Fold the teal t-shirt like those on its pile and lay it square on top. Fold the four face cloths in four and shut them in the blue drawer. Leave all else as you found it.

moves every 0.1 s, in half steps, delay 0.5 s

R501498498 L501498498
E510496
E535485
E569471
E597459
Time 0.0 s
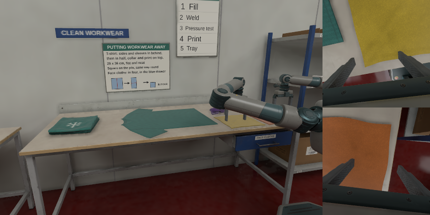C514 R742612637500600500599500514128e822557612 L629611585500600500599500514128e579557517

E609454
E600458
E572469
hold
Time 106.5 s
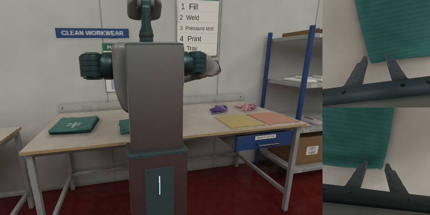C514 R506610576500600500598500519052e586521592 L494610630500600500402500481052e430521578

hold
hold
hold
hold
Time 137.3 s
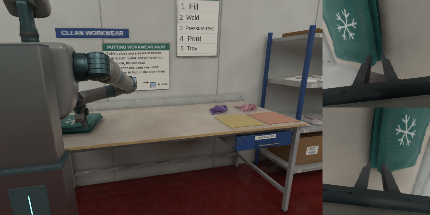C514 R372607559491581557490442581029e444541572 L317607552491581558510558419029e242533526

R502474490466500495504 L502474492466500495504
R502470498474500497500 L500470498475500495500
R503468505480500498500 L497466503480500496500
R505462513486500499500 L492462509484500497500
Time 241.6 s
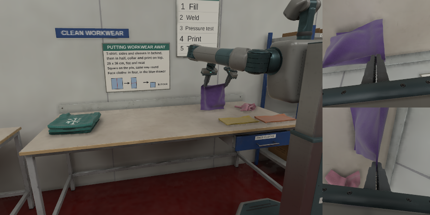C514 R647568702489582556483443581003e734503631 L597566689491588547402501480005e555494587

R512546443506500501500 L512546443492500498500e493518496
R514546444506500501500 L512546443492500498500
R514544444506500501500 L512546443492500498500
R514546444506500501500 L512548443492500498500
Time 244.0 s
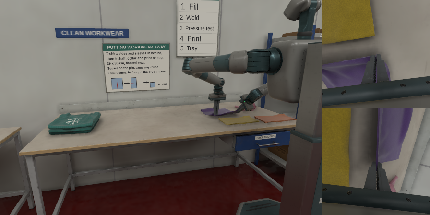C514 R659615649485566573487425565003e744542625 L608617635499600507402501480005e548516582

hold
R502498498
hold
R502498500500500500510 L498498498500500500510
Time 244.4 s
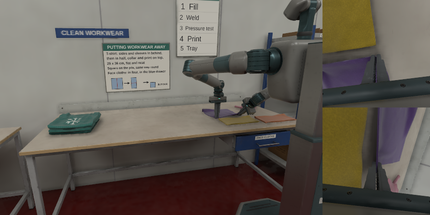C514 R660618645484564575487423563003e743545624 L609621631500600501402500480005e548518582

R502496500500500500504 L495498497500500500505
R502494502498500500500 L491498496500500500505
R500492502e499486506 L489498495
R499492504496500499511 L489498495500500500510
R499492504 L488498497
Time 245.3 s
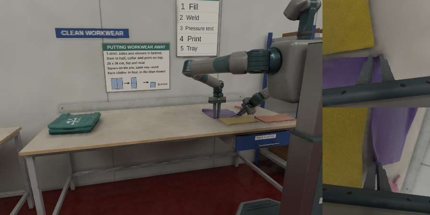C514 R660618645485565574487424564006e743543625 L607621630500600500402500480029e547518581

hold
hold
R503494488494500501500 L500492498
R505490477490500500504 L500486498502496500503
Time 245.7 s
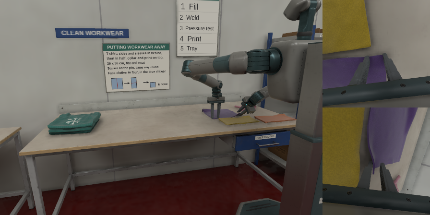C514 R659617646485567573486425565022e743542625 L605621630500600499402500479040e546518580

R507484460482500496500 L500476498502492502500
R509480451477500495505 L502466498502488502503
R509474459471500494500 L502460500500480502500
R510472473469500493500 L500458502500474500500
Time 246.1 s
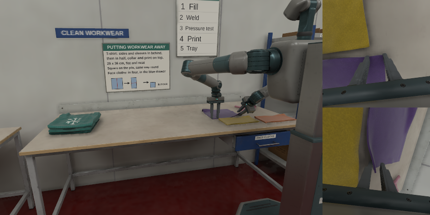C514 R660616646485567573486426566022e744542625 L604621630500600499402500479040e545518580

R509470488471500494500 L502458502500466500500
R507468495471500494505e514450511 L501460504500462500500
R506468499473500494500e512450511 L502460509500460500500
R505468503473500494503 L501462513500460500500
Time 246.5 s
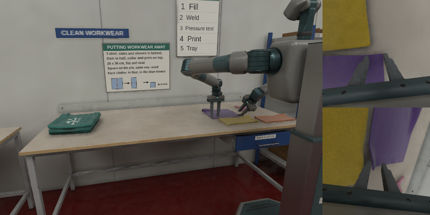C514 R661614639487576564485435574030e745538626 L604616630499600500404500473044e545516579

R505468505475500494500 L503464515500460500500e510482510
R504468509475500494503 L502466517500458500500
R506468511475500494500 L504468521500458500500
R505470513473500494500 L503470523500460500500
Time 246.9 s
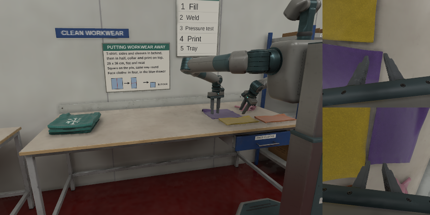C514 R662609638490586550483449584035e748530628 L605610631500600500412500453044e544513579

R504472517475500494500 L503476523500464500500
R502474519478500497503 L502480521500468500500
R501480515484500499500 L502484517500474500500
R501484513488500497500 L501488513500480500500
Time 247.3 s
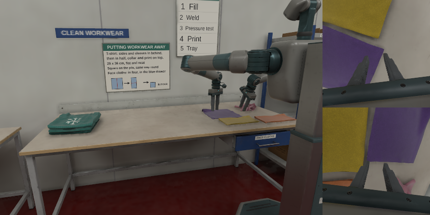C514 R662604639493593536481463591041e749523629 L605604634500600500426500433044e545510580

R503488507 L503492507
hold
hold
hold
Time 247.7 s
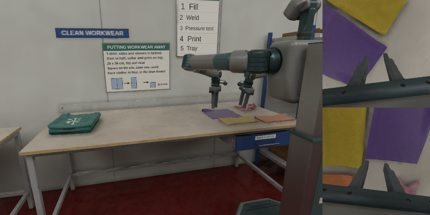C514 R663600643495597523481476595044e750519629 L605601638500600500440500420044e547508581

hold
hold
R500500498
hold
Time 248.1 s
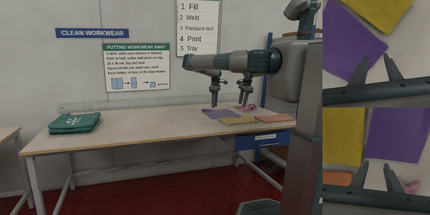C514 R663598644496598520480479596044e750518630 L605600639500600500444500417044e547508582

R502500500
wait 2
R500498498
hold
L500498500500498502500
R496498507498500500500 L501498506500494500500
R492498517 L499498514500490500500
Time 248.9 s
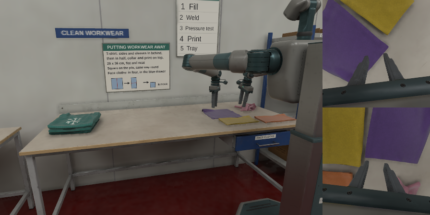C514 R663599644496598520480479596044e750518630 L605600639500600500444500417044e547508582

R485500533494502499500 L498500526502482500500
R478502542494502499500 L496502538502476500500
R472506553492502498500 L496504546502468500500e529506525
R471510557490502500500e456504503 L493508550500464500500
R471514557490502500500 L494512548500462500500
R474514556492502500500 L496514546500462500500
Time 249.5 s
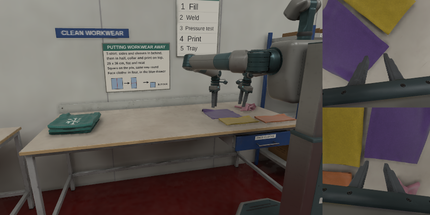C514 R662599646496598519480480596044e748518630 L605600641500600499448499415044e548509583

R475522548492502498500 L497520540502460500500
R478524542492502498500 L498522536502460502500
R482530535490502498500 L496526530502460502500
R486534528490502498500 L497530524502462500500
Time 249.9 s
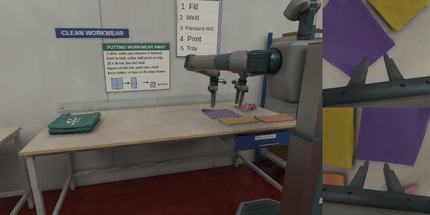C514 R658600655497599514481486597044e741519630 L604601649500600500464500407044e553509586

R491538521490502498500 L499534516502462500500
R493540515492502498500 L499538512502462500500
R496546507494502499500 L501544506500468500500
R499550504496500499500 L502548502500476500500
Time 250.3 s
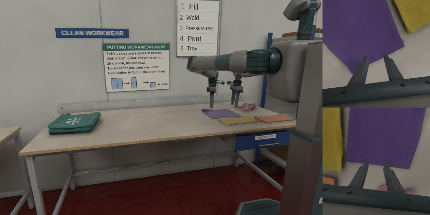C514 R653604664498600508482492598044e733522630 L603605656500600499487499401044e558513589

R502550500498500500500 L502546500
R502544498 L500544498e515526505
R500528498 L500528498
R500514498
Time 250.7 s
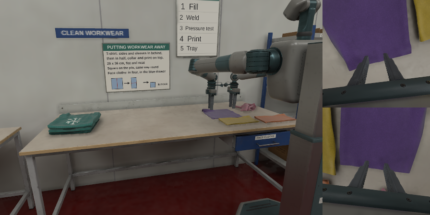C514 R651611667500600501483499599044e726527629 L603611659500600500509500400044e560517591

L502502498
hold
hold
hold
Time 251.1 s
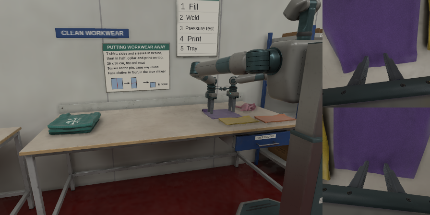C514 R651619668500600500484500599044e724532628 L603619660500600499517499402044e562522591

hold
R502502498 L501502496
R502504498 L501504496
R502506498 L500506498
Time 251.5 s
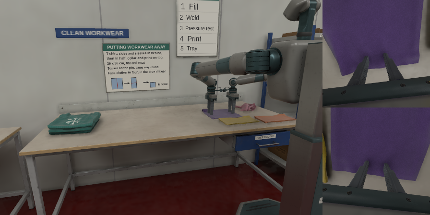C514 R651621668500600500483500599044e724532628 L603621660500600500517500401044e562522591

R502506498 L500506498
L502506498
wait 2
R502504498500500500496 L500504498500500500496
hold
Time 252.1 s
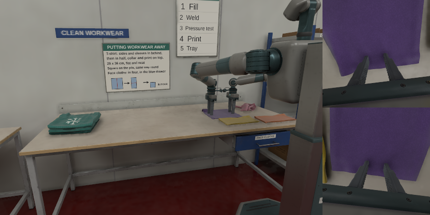C514 R651621668500600500483500599044e724533628 L603621660500600500517500401044e562522591

R502504498500500500497 L500506498500500500497
hold
L501504496
hold
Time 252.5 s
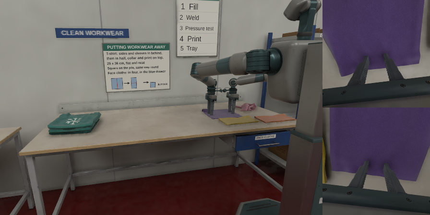C514 R651621668500600500483500599044e724533628 L603621660500600500517500401043e562523591

R503504497500500500496 L501504496500500500496
hold
R503504497500500500497 L500504498500500500497
hold
R502504498500500500496 L500504498500500500496
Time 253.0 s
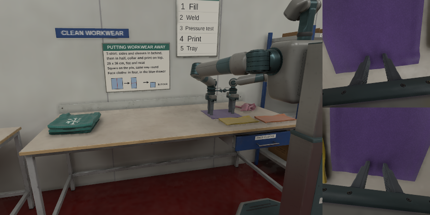C514 R651621668500600500483500599038e724533628 L603621660500600500517500401037e562523591

hold
R502504498500500500497
hold
R502504498500500500496 L500504498500500500496
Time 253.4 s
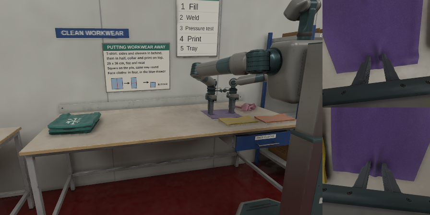C514 R651621668500600500483500599032e724533628 L603621660500600500517500402031e562523591

hold
L500504498500500500496
hold
hold
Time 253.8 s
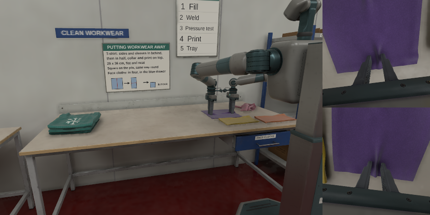C514 R651621668500600500483500599026e724533628 L603621660500600500517500402028e562523591

hold
R502506498498500500496 L501504496500500502496
hold
R500504498 L503504497500500500497
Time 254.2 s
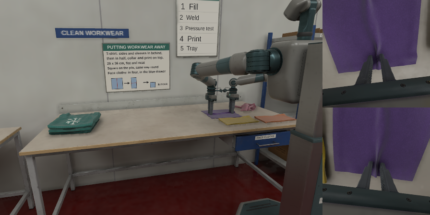C514 R651621668499600500483500599022e724533628 L603621660500600500517500402021e562523591

R501504496500500500497
L500506498
hold
R502504498500500500496 L500504498500500500496
hold
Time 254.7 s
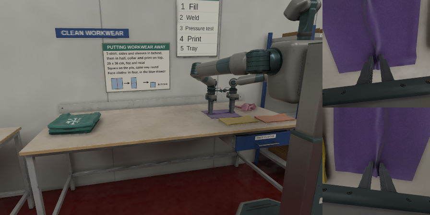C514 R651621668500600500483500599019e724533628 L603621660499600500517500402016e562523591

R502504498500500500497 L500506498500500500496
hold
R503506497500500500497
hold
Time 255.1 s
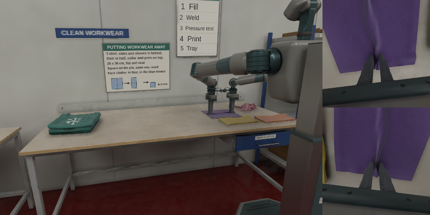C514 R651621668500600500483500599013e724533628 L603621660500600500517500402014e562523591

R502504498500502498497 L500504498500500500497
hold
L500506498
R502506498500500500500
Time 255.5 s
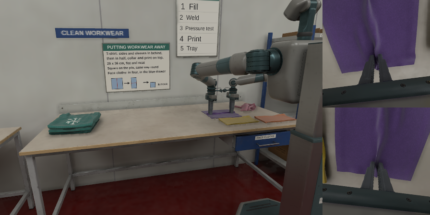C514 R651621668499600500483500599008e724533628 L603621660500600500517500402012e562523591

hold
R502504498500500500506 L500504498
hold
L500506498
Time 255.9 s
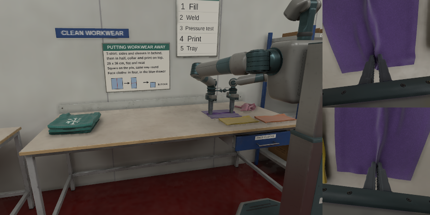C514 R651621668500600500484500599005e724533628 L603621660500600500517500402012e562523591

L500506498500500500497
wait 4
R502498498 L500498498
R502488498500498500500 L500488498
R502472500 L500472498500498500500
R502456502 L500456498500498500497
R500442502500496500500 L500442498
R499434504 L500434498500498500497
R500430508498496500500 L500432500500496500500e499464504
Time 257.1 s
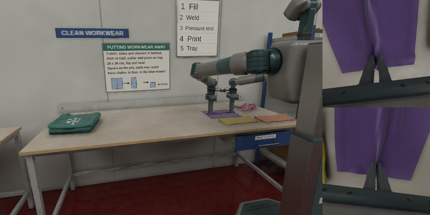C514 R651621668500600500484500599005e724533628 L603621660500600500517500401011e562523591

R500430510500496500500 L500432502502496500500e499460504
R500430510506496501500 L501428506508498502500
R499424512516498503500 L499424506516498503500
R499420514523498505500e527452508 L498420510523500505506
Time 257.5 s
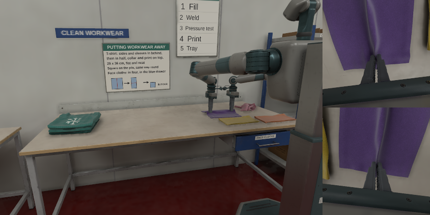C514 R651614669500600500482500598005e725529629 L603614660500600500518500402005e560518591

R498420518527500506500e529452506 L497420516527500508500
R498434520529500506500e525456506 L497434522529500506500
R497452522531500507500e524470503 L495452523531498507500
R496474526533500507500 L494474525533500507500
